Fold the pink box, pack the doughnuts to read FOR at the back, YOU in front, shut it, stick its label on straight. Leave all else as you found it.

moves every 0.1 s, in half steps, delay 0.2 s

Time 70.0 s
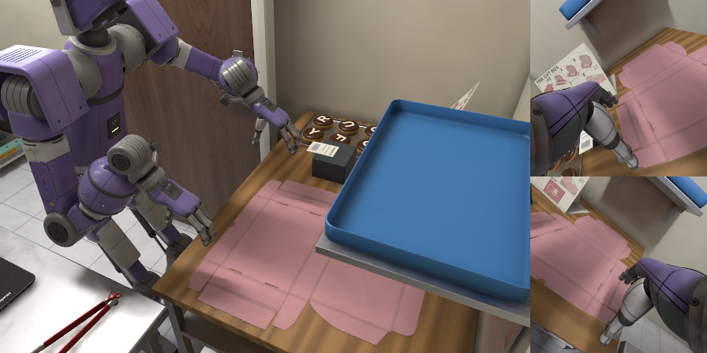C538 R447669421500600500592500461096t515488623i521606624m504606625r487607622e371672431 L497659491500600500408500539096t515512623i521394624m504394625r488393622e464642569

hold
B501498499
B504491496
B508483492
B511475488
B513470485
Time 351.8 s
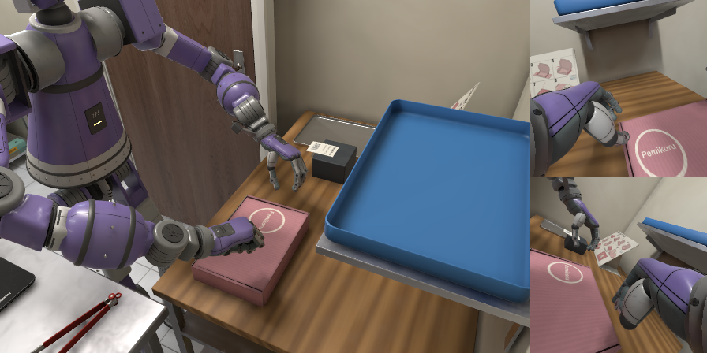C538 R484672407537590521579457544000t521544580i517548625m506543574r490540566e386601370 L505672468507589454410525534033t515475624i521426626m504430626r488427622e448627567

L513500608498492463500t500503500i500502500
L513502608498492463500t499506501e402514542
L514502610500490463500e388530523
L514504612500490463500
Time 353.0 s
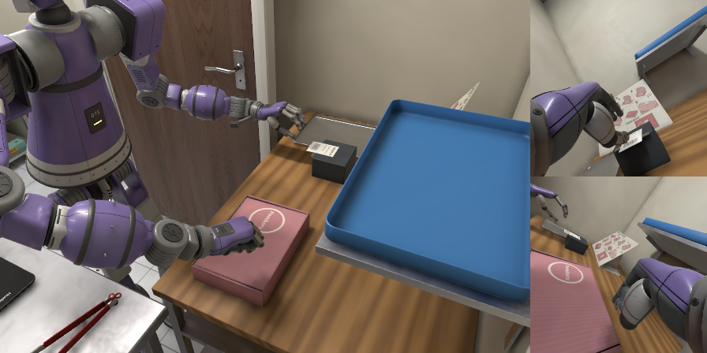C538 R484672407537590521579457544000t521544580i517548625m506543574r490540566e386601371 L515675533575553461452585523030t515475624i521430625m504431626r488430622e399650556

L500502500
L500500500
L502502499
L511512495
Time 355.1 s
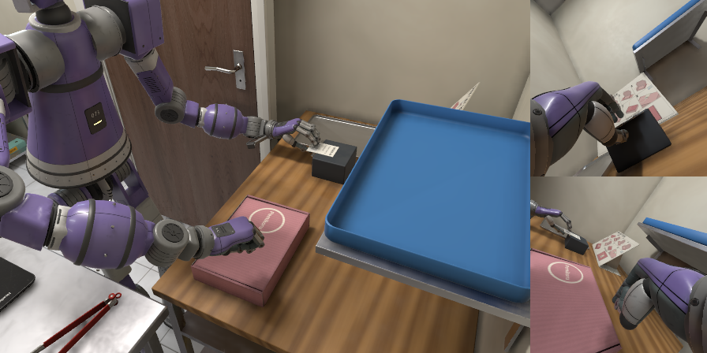C538 R484672407537590521579457544000t521544580i517548625m506543574r490540566e386601371 L528685528577551462455586523019t515471624i521436625m504438626r488437622e415654546

Lt500496500i500505500m500506500r500506499
Lt500496500i500506500m500506500r500506499
Lt500496500i500506500m500506500r500505500
Lt500496500i500506500m500501499r500504500
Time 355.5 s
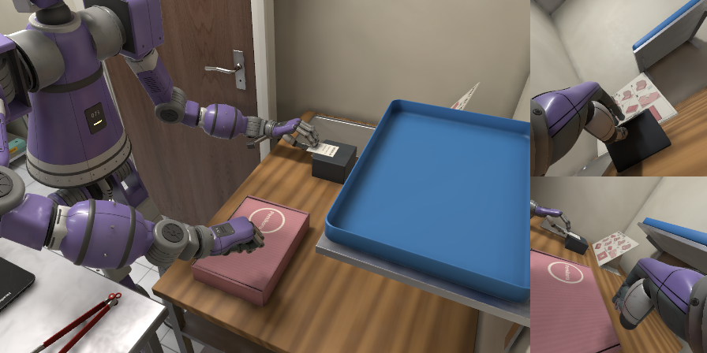C538 R484672407537590521579457544000t521544580i517548625m506543574r490540566e386601371 L528685528577551462455586523007t515466624i521442626m504445626r488445621e415654546

Lt500496500i500505500
Lt500495500i500502500
Lt500497499i500504498m500504499r500505500
Lt501493497i499507497m500505499
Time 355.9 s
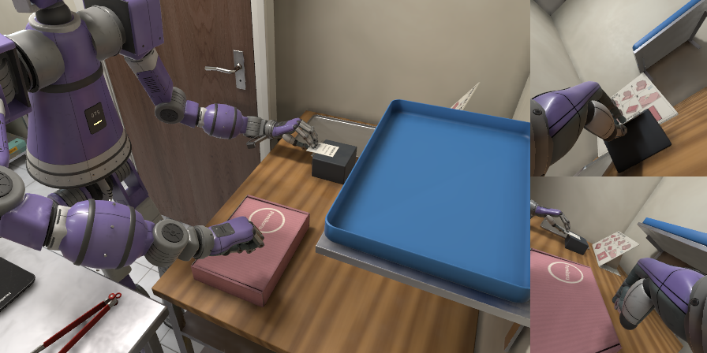C538 R484672407537590521579457544000t521544580i517548625m506543574r490540566e386601371 L528685528577550462455586523003t515464625i521446627m504445625r488448622e414654546

Lt501489495i499509496m500505498r500502499
Li499507497r500503498e501496512
Lm500504498e502490529
Lt501490497e505486540
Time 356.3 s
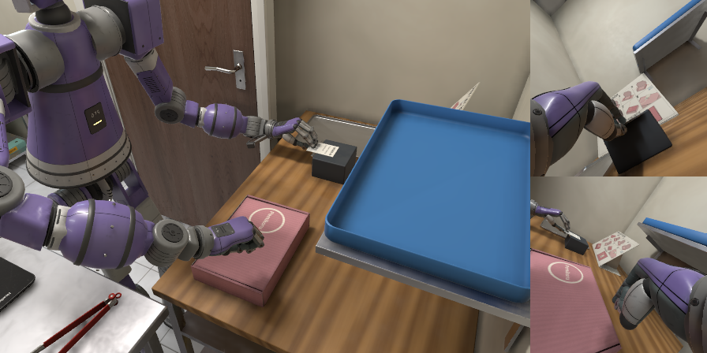C538 R484672407537590521579457544000t521544580i517548625m506543574r490540566e386601371 L528685528578550462455587523000t515462624i521448625m504447625r487450622e415654547

Lr501503499e505482542
Le509482541
Le511480539
Le512480536
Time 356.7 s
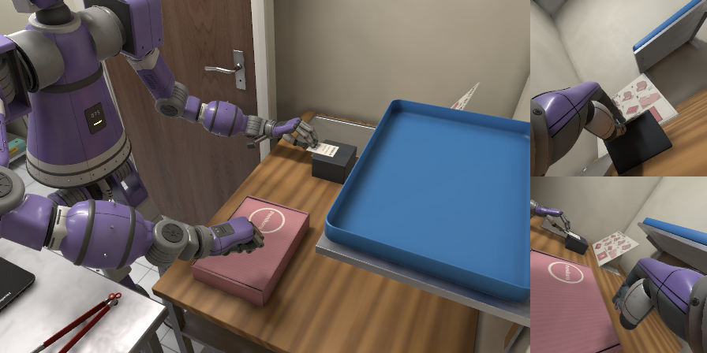C538 R484672407537590521579457544000t521544580i517548625m506543574r490540566e386601371 L528685528578550462455587523000t515462624i521448625m504447625r487450622e416650555

Le513478534
Le515478533
Le519478532
Le521476532
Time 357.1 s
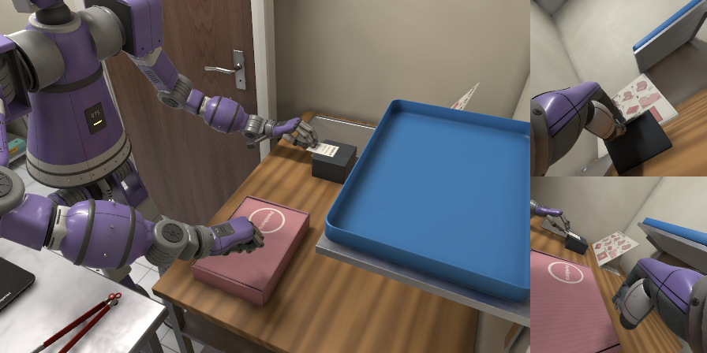C538 R484672407537590521579457544000t521544580i517548625m506543574r490540566e386601371 L528685528578550462456587523000t515462624i521448625m504447625r487450622e418646562

Le523474529
Le524472529
Le526472526
Le529472523
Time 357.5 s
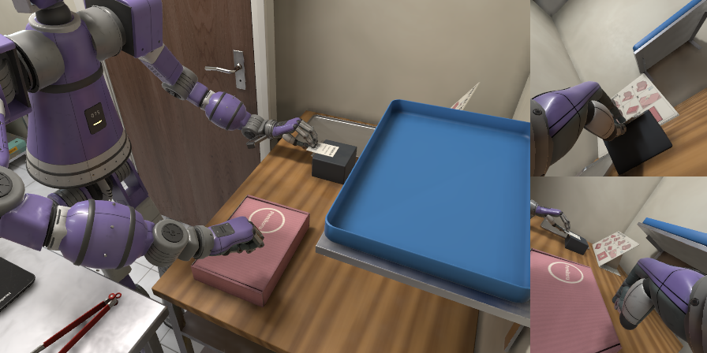C538 R484672407537590521579457544000t521544580i517548625m506543574r490540566e386601371 L528685528578550462456587522000t515462624i521448625m504447625r487450622e422641568

Le531470523
Le534470520
Lt500491497m501505498r501504498e535470515
R502498499 Le537470513
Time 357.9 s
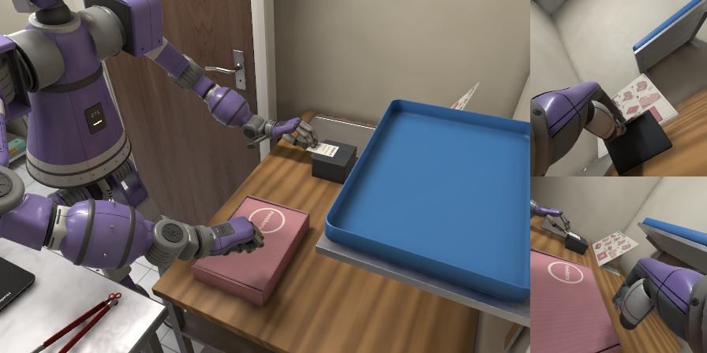C538 R484672407537590521579457544000t521544580i517548625m506543574r490540566e386601370 L528685528578550462456587522000t515462624i521448625m504447625r487450622e428635572

Le538470510
Le539470508
L497504503e531474506
R500496500 L488502508
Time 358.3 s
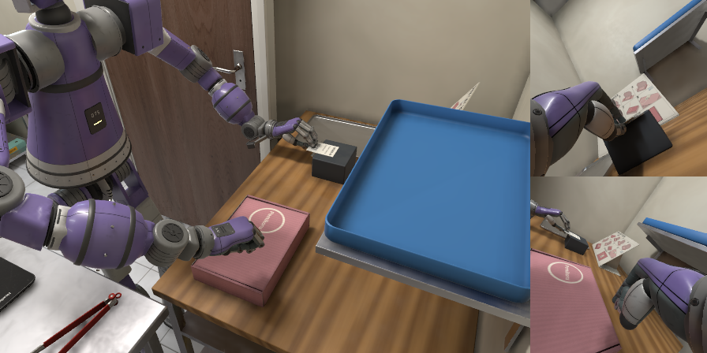C538 R484672407537590521579457544000t521544580i517548625m506543574r490540566e386601370 L528685528578550462456587522000t515462624i521448625m505447625r488450622e436629575

R500494500 L478496512
R498492501 L471490514
R498490501 L466478518
R498490501 L469462515t501491497i500507498m500503499r500501500
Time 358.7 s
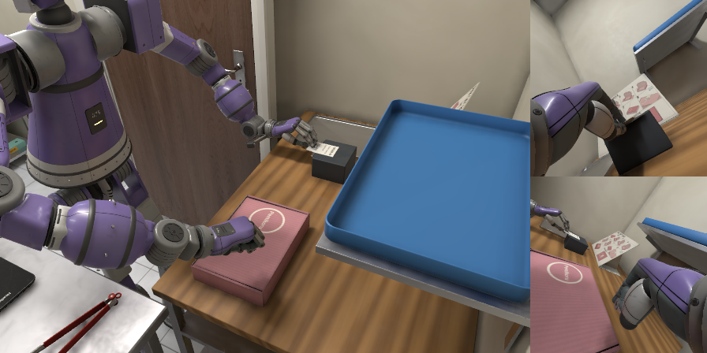C538 R484671407537590521579457544000t521544580i517548625m506543574r490540566e386600370 L526684529578550462455587523000t515461624i521448625m505448625r488451621e437625577

R501494498 L476454496
R503496497 L471462462
R501494498 L463474433
R499492498 L458488414499500498500
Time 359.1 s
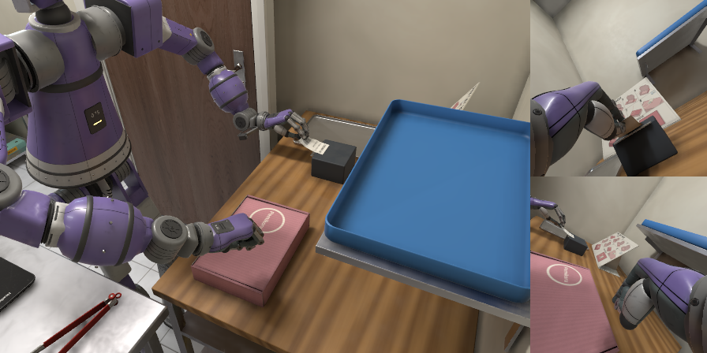C538 R484669407537590521579457544000t521544580i517548625m506543574r490540566e386599370 L520677530577551462455586523000t515460623i521449625m505448625r488452621e435617584

R499492498 L457496404
R502496499 L458498402
R502498501 L461496403
R503502503498500501500 L458496402e484552465
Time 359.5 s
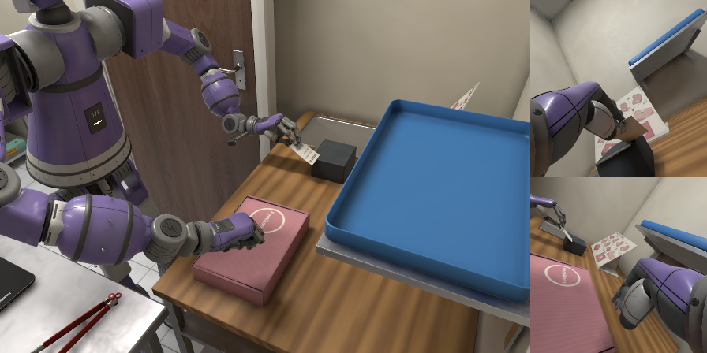C538 R484668406537590521579457544000t521544580i517548625m506543574r490540566e386598370 L511674512578550462455587522000t515460623i521449625m505448625r488452621e431624581

R502506506 L458496400498500499500e484554459
R502510506 L456500402
R502508506 L458500402
R501510504 L458500402
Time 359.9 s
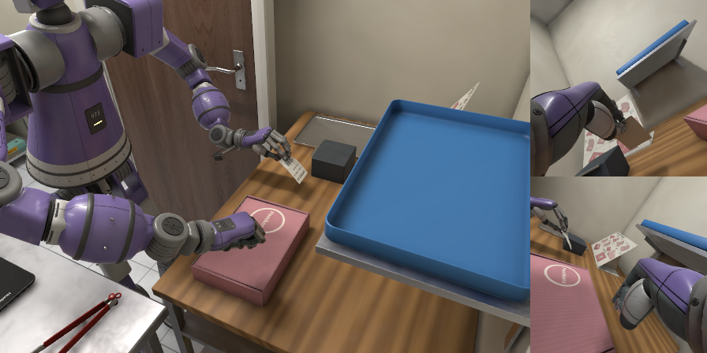C538 R485669407537591521579458544000t521544580i517548625m506543574r490540566e387598370 L503673491578549462456587521000t515460623i521449625m505448625r488452621e427636573

R501510504 L458500402
R501512504 L460502407499500498500
R502510506 L461504411e484540434
R502510506 L465506418
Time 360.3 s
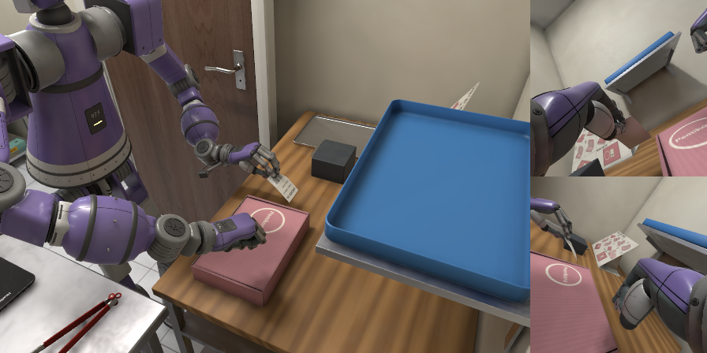C538 R485670408537591521579458544000t521544580i517548625m506543574r490540566e388600371 L494673471578549462456587521000t515460623i521449625m505448625r488452621e421647560

R502508506 L466506420
R500510506 L467510426
R500508506 L469508426
R502510506 L469508426499500498500
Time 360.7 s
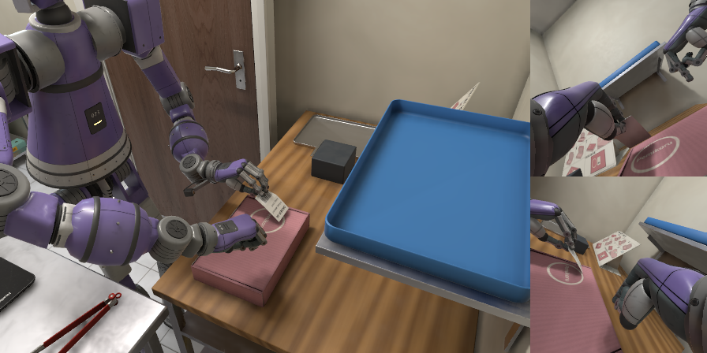C538 R485672409537591521579458544000t521544580i517548625m506543574r490540566e388602371 L487674454579548462457588521000t515460623i521449625m505448625r488452621e418654546

R501510504 L469506424e490516432
R501510504 L467508424e494512431
R501508504 L471506433e501506442
L483504461e503502466
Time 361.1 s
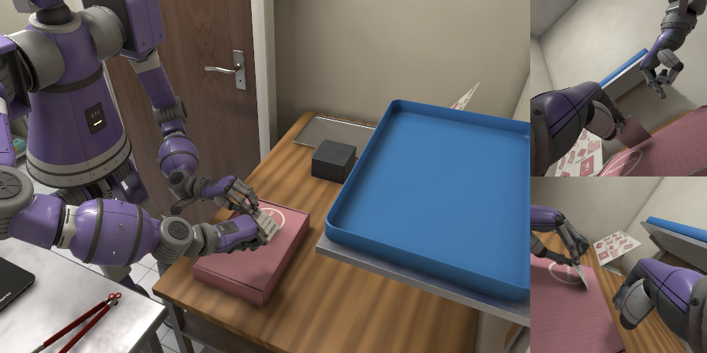C538 R485675410537591520579458544000t521544580i517548625m506543574r490540566e388603372 L479676436580547462458588521000t515460623i521449625m505448625r488452621e415657531

R501502502
hold
Lt502492497m500504498r500501500
L500500500
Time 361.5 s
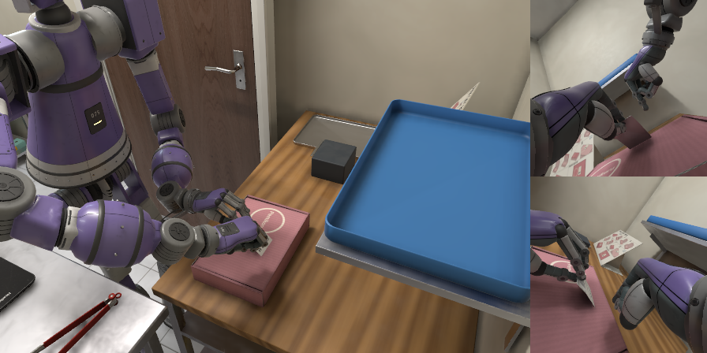C538 R485675411537591520579458544000t521544580i517548625m506543574r490540566e389604373 L477677431579547462457588521000t515460623i521449625m505448625r488452621e416657527

hold
R501506512 L497500497500498500500
R506516529 L494500493500494500500
R509522541501500502500 L496504493500494500500
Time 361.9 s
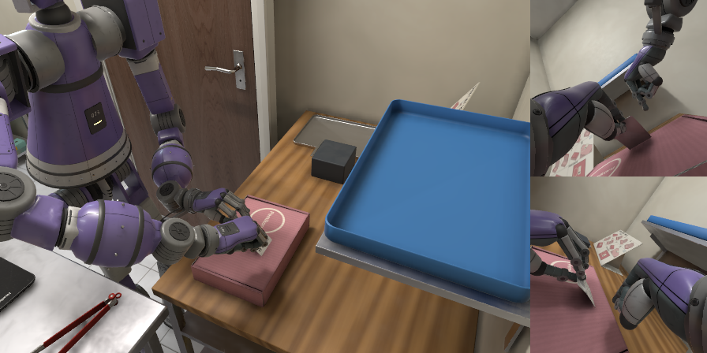C538 R486676411537591520579458544000t521544580i517548625m506543574r490540566e389604373 L477676431580547462457588521000t515461623i521450625m504449625r488453621e415657527

R510522543 L499506496
R507524540 L498508501
R505526532 L491512505
R504526524 L487516506
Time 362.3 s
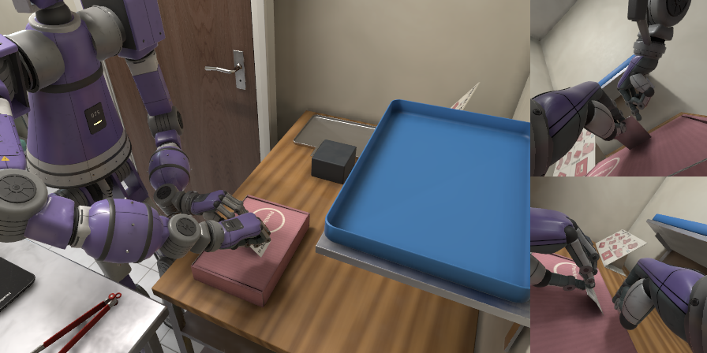C538 R487680419536591521579458544000t521544580i517548625m506543574r490540566e392609377 L476677430581547464457588519000t515461623i521450625m504449625r488453621e414658524

R502526516 L489518505
R501524510 L491520505
R501518504 L491520505
R500516500 L492514502
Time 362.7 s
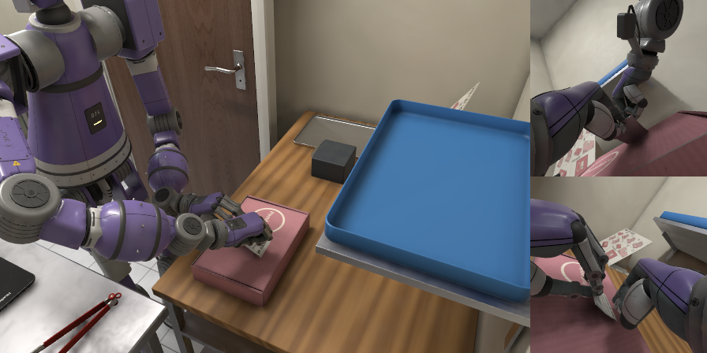C538 R488685424536591521579458544000t521544580i517548625m506543574r490540566e393614380 L474681431581547464457588519000t515461623i521450625m504449625r488453621e413658525

R500514500 L496506501
R500514500
R500514500
R500510500
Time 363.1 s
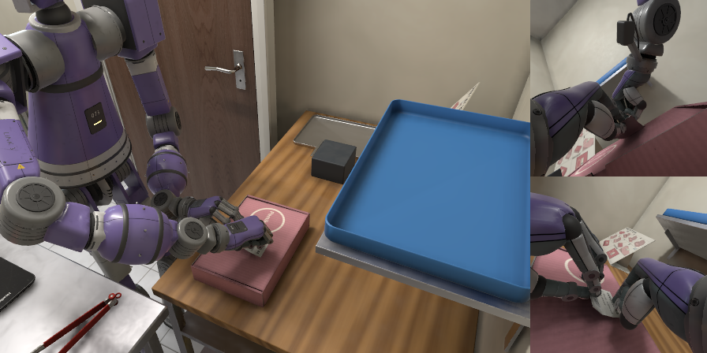C538 R488688424536591521579458544000t521544580i517548625m506543574r490540566e393617381 L473683432581547464457588519000t515461623i521450625m504449625r488453621e413658524

hold
hold
Ri500501500 L503494497504498507500t502492498m500503499
L507490496506498515500t501496499i500503499m500501499
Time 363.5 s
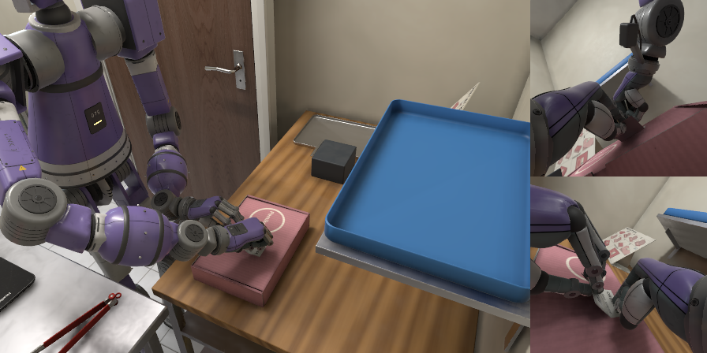C538 R488689424537591521579458544000t521544580i517547624m506543574r490540566e393617382 L473683432581547464457588519000t515461623i521450625m504449625r488453621e413658524

L510492497511500524500t500501500i500499500m500499500
L508498498515500531500i500499500r500499500e486502508
L508500498516500535500t500502500i500498500m500498500r500498500e497500503
L508500498516500535500t500503500i500498500m500497500r500497500e512500499
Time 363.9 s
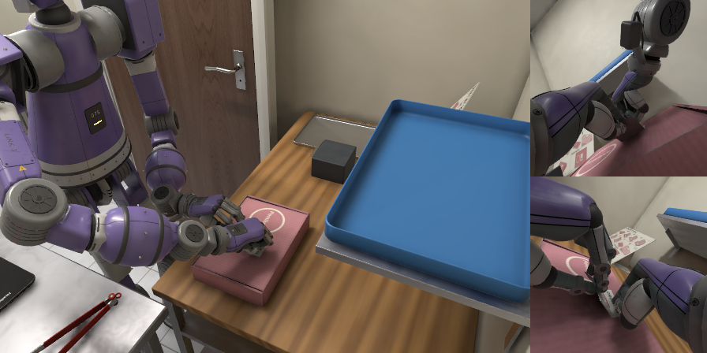C538 R488689424537591521579458544000t521544580i517547624m506543574r490540566e393617382 L474682431572562469443578525000t516462624i521449625m504448625r488453621e410658525

L508498498516500535500t500505500i500496500m500496500r500495500e524498497
L504500499518500535500t499507500i500493500m500493500r500492500e531498493
L498498501517502533500t498507501r500491500
L492500502515502531500t498506501i500496500r500492500
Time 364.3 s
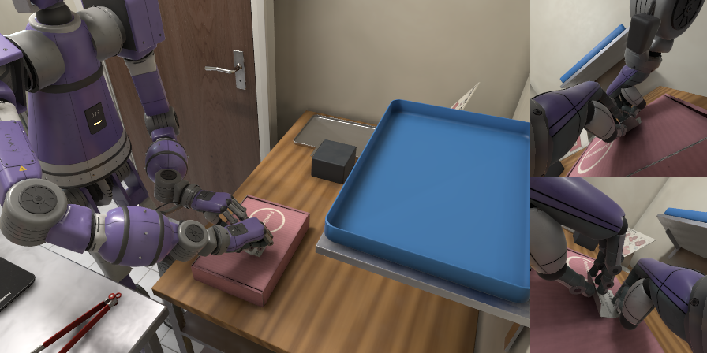C538 R488689424537591521579458544000t521544580i518546624m506543574r490540566e393617382 L475683431556579476428561532005t516465624i521446625m504444625r488449621e414658525

L488498503511500524500i500498500
L485496504509500518500
L482496509506500513500
Ri499503501 L482496509505500509500
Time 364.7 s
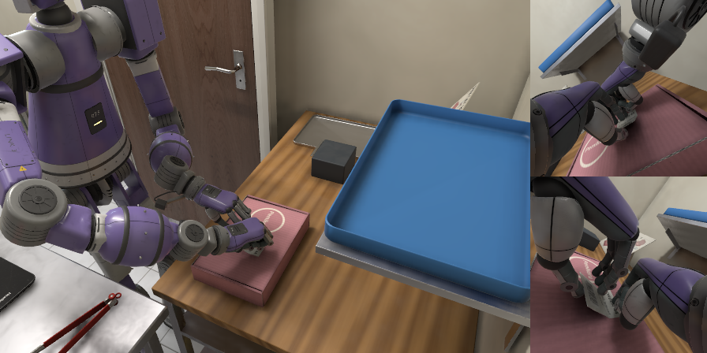C538 R488689424537591521579458544000t521544580i518546624m506543574r490540566e393617381 L472683432540590484418543538016t515471624i521440625m504440625r488439621e415658523

L488496508
Ri499505501 L494498502t500499500
Ri499505501
Ri499505501
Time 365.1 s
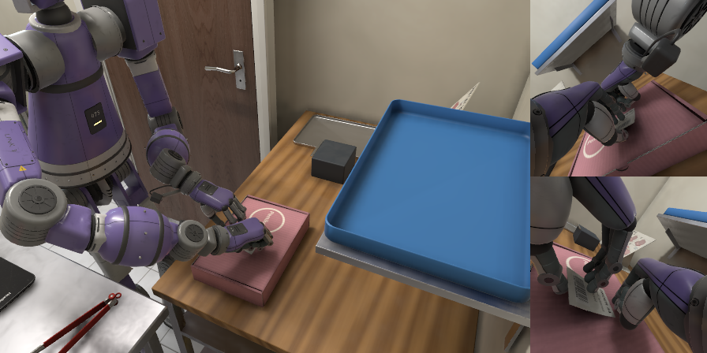C538 R488689424537591521579458544000t521544580i517546624m506543574r490540566e393617381 L469682434535593487416537539017t514472624i521440625m504440625r488439621e414658523

Ri499506502 Lt501499500
R498506501 L499498502t501504500i500495500m500495500r500495501
R485506506 L488488518t501511500i500490500m500490500r500490500
R471506514500502500500 L479474535t500518499i500485500m500485500r500489500
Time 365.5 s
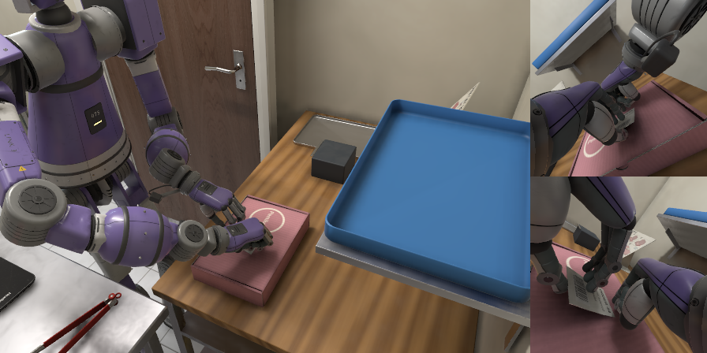C538 R488689424537591521579458544000t521544580i517548625m506543574r490540566e393617381 L469682434535593487416537539018t515472625i521439625m504438625r488438621e414658523

R462506521 L476466548t500523498i500483500m500483500r500488500
R460504521i500501500 L481462551t500525497i500483500m500483500r500485501
R460504519i500497499 L494460554t500526496i500483500m500483500r500483501
R460504519i500498499 L505458557t502521497i500487500m500487500r500483500
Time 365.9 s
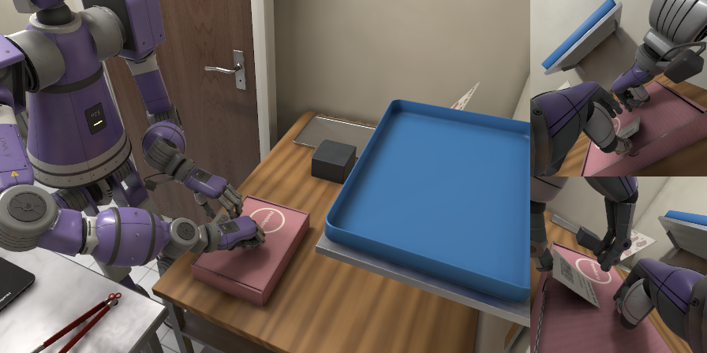C538 R481690428537591520579458544000t521544580i516554626m506543574r490540566e387619379 L464675444535593486416537539071t515502623i521416625m504416625r488419622e412658531

R459504516i500497499 L510456559t502512498m500493500
R463504510 L512458557t500504500r500495499
R476504488 L512456559t499498501
R496504470i500499499 L511460555t498495502
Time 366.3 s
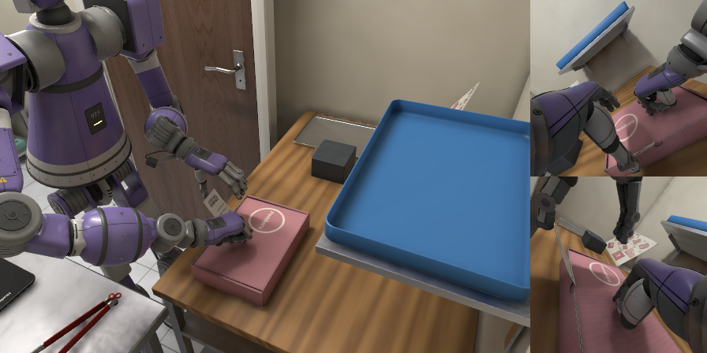C538 R474690430537591520579458544000t521544580i517550625m506543574r490540566e381621377 L466667454535593486416537539096t517517620i521406625m504406625r488405622e414656541

R522504461 L508474535t499493502
R544504465 Lt499493502
R559504465i500501500 Lt499493502
R560504471i499503500 Lt500494501
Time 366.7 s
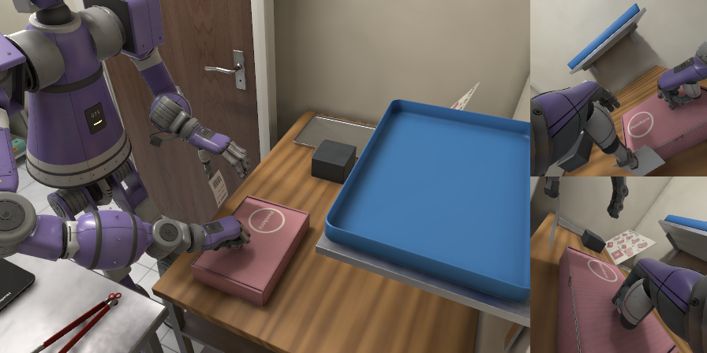C538 R477689424537591521579457544000t521544580i518545624m506543574r490540566e383619377 L467661462535593486416537539089t515510623i521406625m504406625r488405622e416653548

R556504491i499506501 Lt500495501
R544506515i499507502 Lt500496501
R525506537i498508502
R505506546i499506501
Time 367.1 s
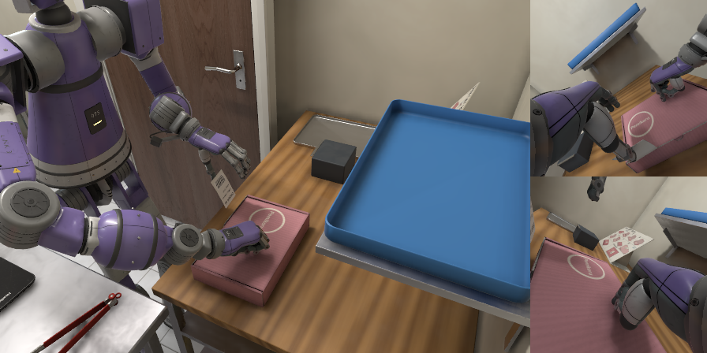C538 R488689423537591521579458544000t521543580i518545623m506543574r490540566e392617381 L467661462535593487416537539083t515503624i521406625m504406625r488405622e416653547

R477506544i499506501 Lt500499500
R452506538i499507502
R440506531i499506501 Lt500500499
R441502529 Lt500501499
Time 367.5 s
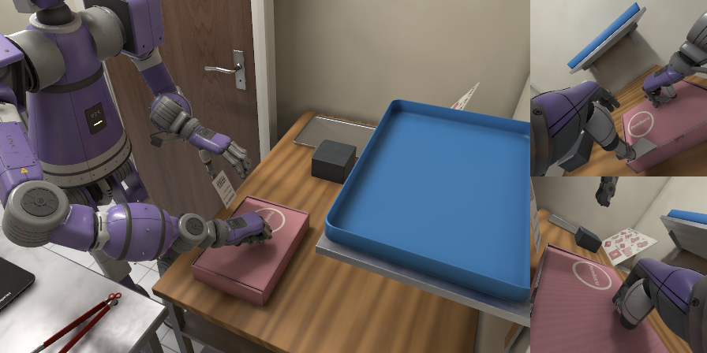C538 R485690431537591520580458544000t521544580i517550625m506543574r490540566e390620381 L468661462535593487416537539081t515502625i521406625m504406625r488405622e416653547

R453488519i499503500
R465470510 Lt500502500
R479452493i499500500
R483442482i500498500e492444465
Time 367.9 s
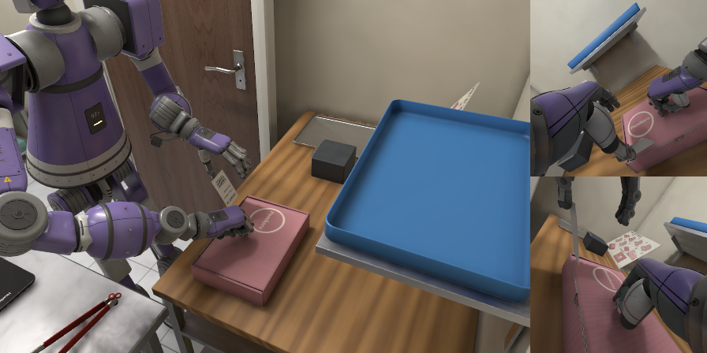C538 R475687435537591520580458544000t521544580i517551625m506543574r490540566e383620378 L467661462535593487416537539082t515503624i521406625m504406625r488405622e416653547

R482434465i500498499
R477432454
R473430447
R471430446
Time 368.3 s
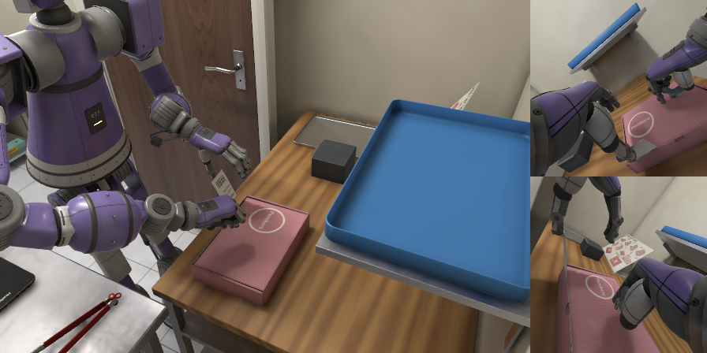C538 R471674429537591520580458544000t521544580i517548624m506543574r490540566e379608370 L468661462535593487416537539083t515504624i521406625m504406625r488405622e416653547

R471432448
R474436451
R485460469
R495486489
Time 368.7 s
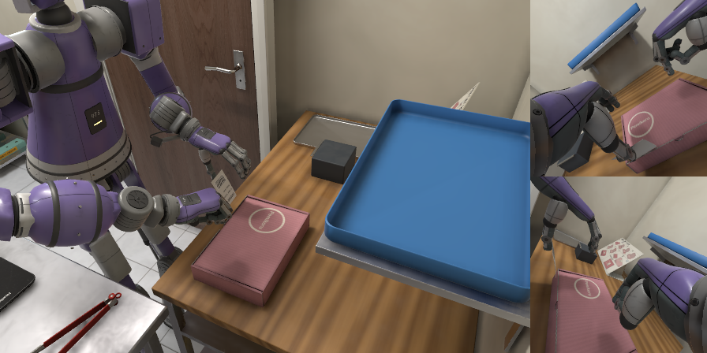C538 R465659418537591520579458543000t521544580i517548624m506543574r490540566e371593364 L467661462535593487416537539083t515504624i521406625m504406625r488405622e416653547

R499500498
hold
hold
R506506498 L501502489496500495500t500499500i500503500m500503500r500503500
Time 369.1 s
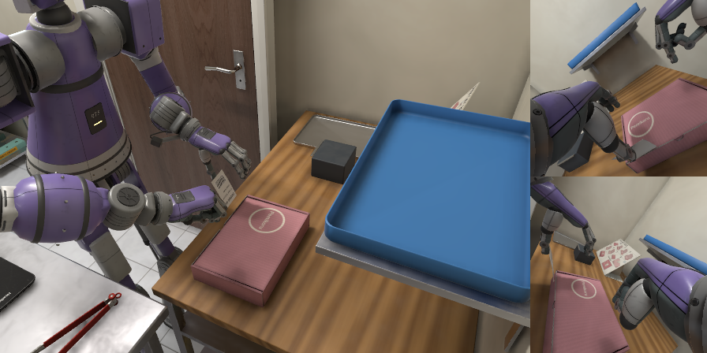C538 R464658416537591520580458544000t521544580i517548624m506543574r490540566e370590363 L467661462535593487416537539083t515504624i521406625m504406625r488405622e416653547

R513510496 L504504478495500489500i500508500m500508500r500509500
R515514496 L503506474494502487500i500512500m500512500r500512500
R515514496 L503506472492502488500i500512500m500512500r500512500
R515514496 L503506472492502488500i500512500m500512500r500512500
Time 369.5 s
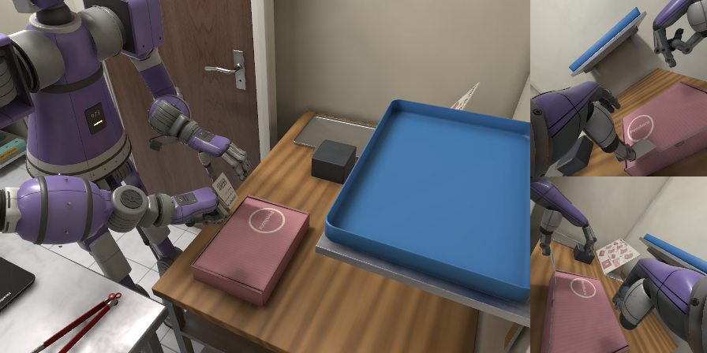C538 R466659415537591521580458544000t521544580i517548624m506543574r490540566e372591364 L468662458540590484418543538074t515503624i521414625m504414625r488414622e415654546

R515514496 L503506472492502488500i500512500m500512500r500512500
R515514496 L505506474492502486500i500512500m500512500r500512500
R515514494 L505506474492502486500i500512500m500512500r500512500
R515512496 L503506474492500488500t500488501i499503499m500500499r500503500
